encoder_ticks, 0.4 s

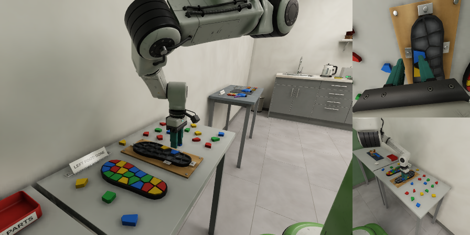R joints -56 83 130 119 -62 -60 -68, 607 12 58, 0 0 -100, 10 99 0, 35. Torso joints 530. Base. Camera 361 640 414, 35 -88 -33, -92 -38 3
1416,2995,3529,3400,1346,1370,1279,35,530,0,0,2048

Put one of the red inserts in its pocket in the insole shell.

1493,2824,3422,3440,1425,1159,813,35,530,0,0,2048
